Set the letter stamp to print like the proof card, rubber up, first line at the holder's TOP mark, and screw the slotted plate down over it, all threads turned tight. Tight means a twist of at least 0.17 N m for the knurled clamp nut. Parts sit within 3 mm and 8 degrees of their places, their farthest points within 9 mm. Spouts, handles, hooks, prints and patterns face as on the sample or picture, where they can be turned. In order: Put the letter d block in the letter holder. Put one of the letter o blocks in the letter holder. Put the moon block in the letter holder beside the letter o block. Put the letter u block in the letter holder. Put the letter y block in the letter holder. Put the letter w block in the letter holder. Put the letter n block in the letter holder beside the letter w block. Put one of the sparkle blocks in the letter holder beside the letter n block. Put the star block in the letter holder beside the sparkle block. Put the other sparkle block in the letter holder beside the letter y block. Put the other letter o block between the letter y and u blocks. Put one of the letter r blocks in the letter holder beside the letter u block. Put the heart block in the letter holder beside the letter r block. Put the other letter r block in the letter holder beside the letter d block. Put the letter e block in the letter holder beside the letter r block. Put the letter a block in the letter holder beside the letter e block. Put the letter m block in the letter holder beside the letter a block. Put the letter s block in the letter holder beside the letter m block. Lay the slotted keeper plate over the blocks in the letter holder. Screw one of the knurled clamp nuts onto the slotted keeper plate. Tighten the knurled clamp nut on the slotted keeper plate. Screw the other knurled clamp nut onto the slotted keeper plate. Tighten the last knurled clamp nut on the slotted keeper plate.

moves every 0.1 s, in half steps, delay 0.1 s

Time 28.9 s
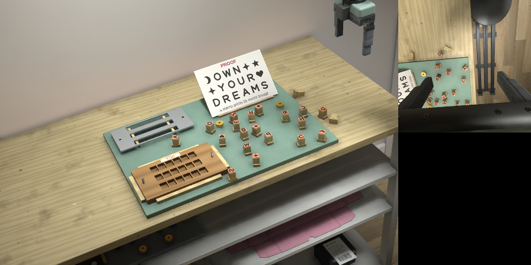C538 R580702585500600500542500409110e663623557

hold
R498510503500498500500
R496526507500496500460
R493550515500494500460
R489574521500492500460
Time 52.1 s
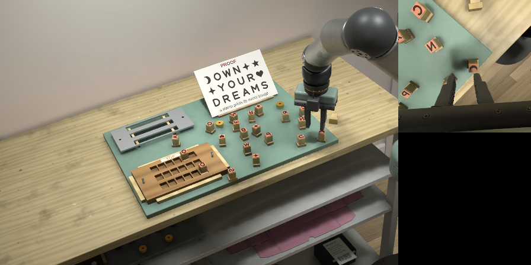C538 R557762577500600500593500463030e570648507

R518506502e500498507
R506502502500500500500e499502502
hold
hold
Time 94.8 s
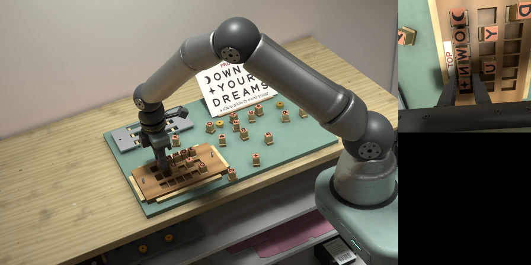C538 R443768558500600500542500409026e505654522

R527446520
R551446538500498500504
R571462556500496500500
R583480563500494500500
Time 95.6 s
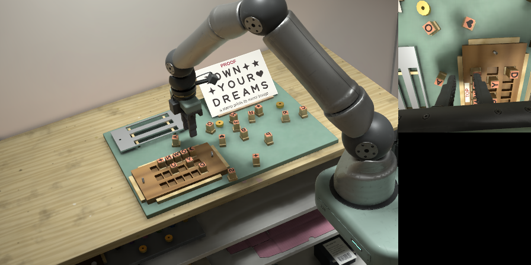C538 R470756579499600500547500412030e522641531

R586506566500494500500
R588508567500496500500
R588512567498496499500
R586514566500494500500
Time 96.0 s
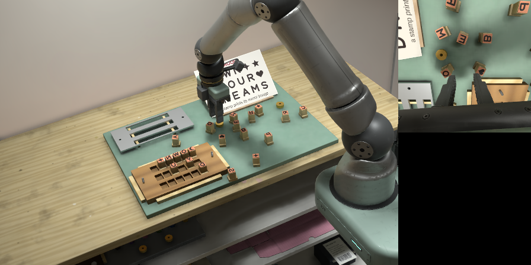C538 R489757595499600500550500414030e529640539

R586516566501494498500
R583516563501494498500
R574516558
R564516549500498500500
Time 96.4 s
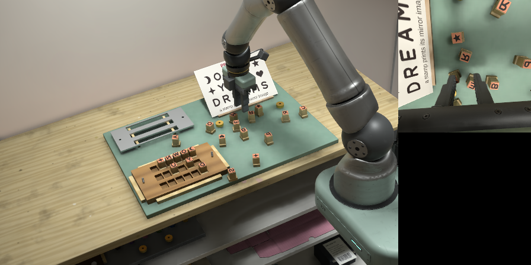C538 R509761610500600500554500416030e534641549

R545512537
R530508524
R515504510
hold
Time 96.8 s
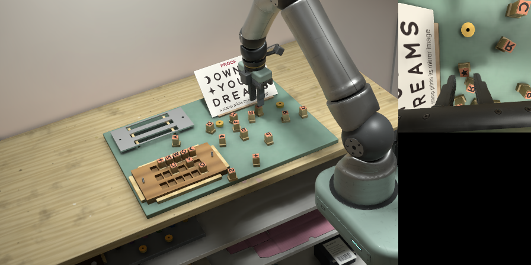C538 R516763616500600500555500416030e536642553

hold
hold
hold
R500512500
R498526499
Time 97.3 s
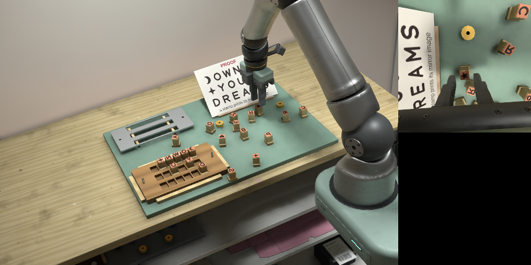C538 R517764616500600500555500416030e536643554

R498532499
R500530500
R500522500
R499512502
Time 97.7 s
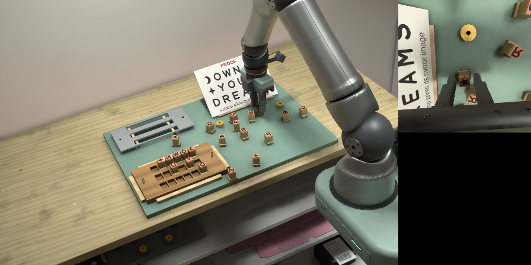C538 R516771616500600500555500416030e534646557

R500504500
hold
R500500500500500500470
hold
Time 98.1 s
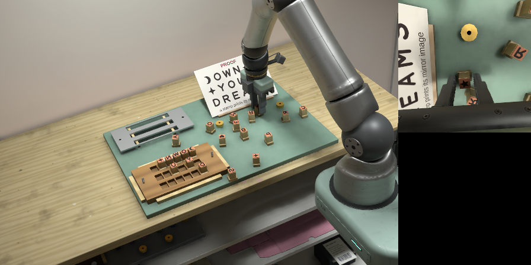C538 R516771616500600500555500416017e534646557

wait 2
R500498500
R500482500
R498462496
R476446482e500476460
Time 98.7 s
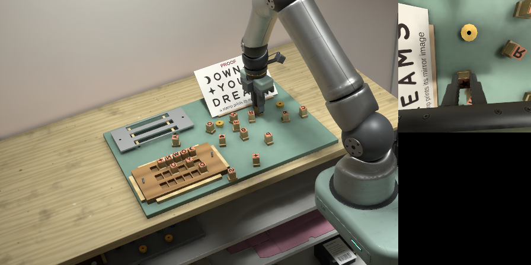C538 R516768616500600500554500416017e535644555

R454444465500502500500
R435458450500504500500
R423476443500504500500
R416488438500504500500
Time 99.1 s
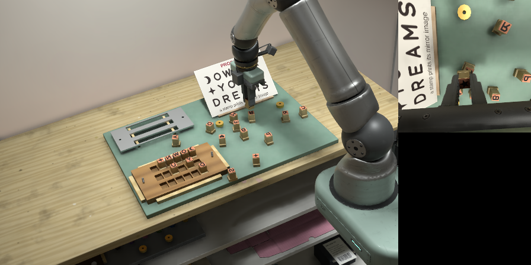C538 R505758607500600500553500415017e533639544

R416492438500504500500
R418494439500506500500
R416498438
R416500438500504500500
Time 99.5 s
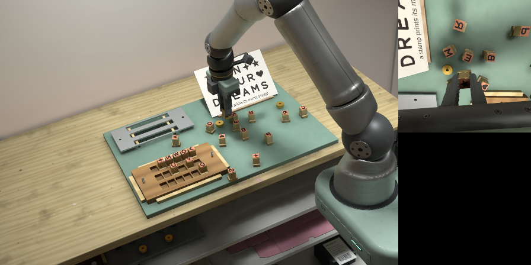C538 R487756594500600500550500413017e527640536

R416502438499506502500
R417502437
R416502438500504500500
R418504439500506500500
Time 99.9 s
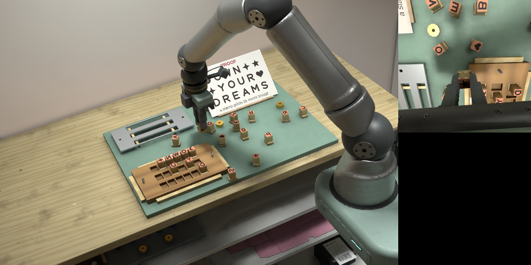C538 R466756578500600500546500411017e519643530

R418506439e458524466
R418506439500504500500e458526466
R418506439500504500500e461528472
R428506446499504502500
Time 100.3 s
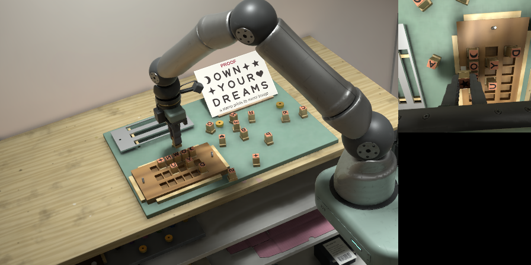C538 R450758566500600500543500410017e510648523

R441506455
R457504470
R473502480
R488502490
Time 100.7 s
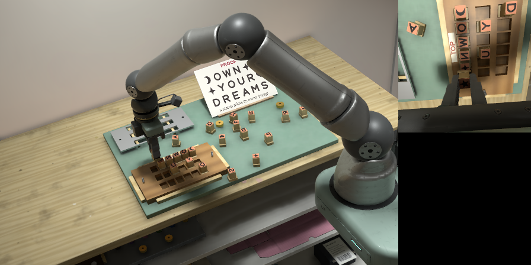C538 R438759556500600500542500409017e506652519

hold
hold
hold
R499514502500502500500
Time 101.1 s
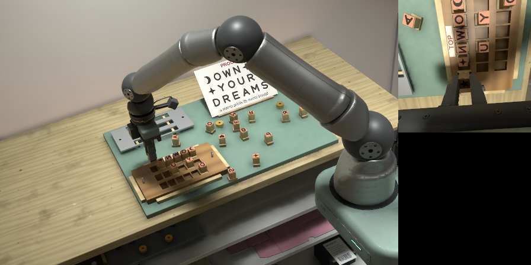C538 R438759556500600500542500409017e506653519

R499530502
R500536500
R500532500
R500528500
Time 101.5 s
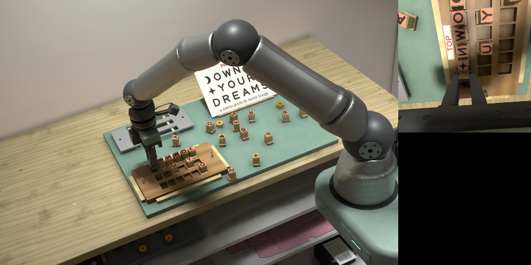C538 R437766556500600500541500409017e503656520

R500522500
R500514500
R500506500501500498510
R500502500501500498509
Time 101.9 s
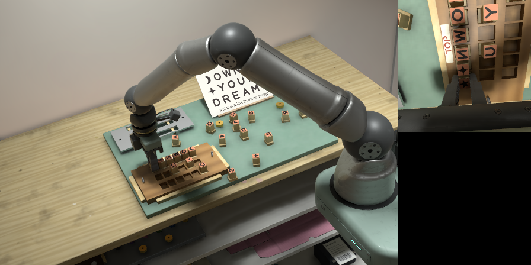C538 R437769556500600500541500409019e502657520

R500502500500500500500
hold
R500496500
R500480500
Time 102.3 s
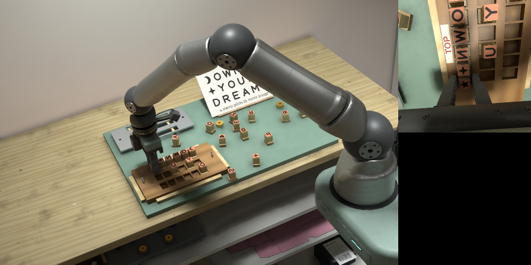C538 R437768556500600500541500409026e502657520

R503458499
R519432500500504500500
R540420500500508500504
R568430501500512500500
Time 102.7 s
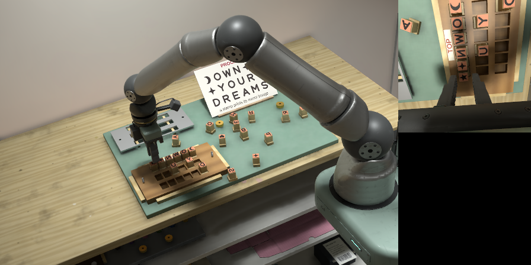C538 R444754556500600500537500407030e509649519

R588452500500516500500
R601474499500518500500
R607490500500518500500
R607502500499518497500
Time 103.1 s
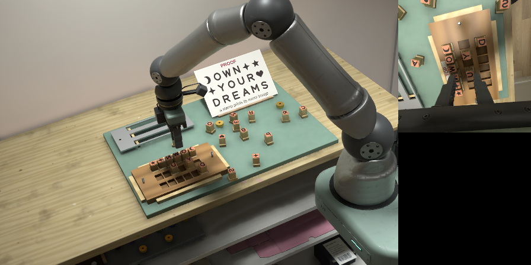C538 R463749556499600500526500404030e525637517

R607512500499518497500
R604522501500518500500
R604526501500518500500
R602532502499518497500
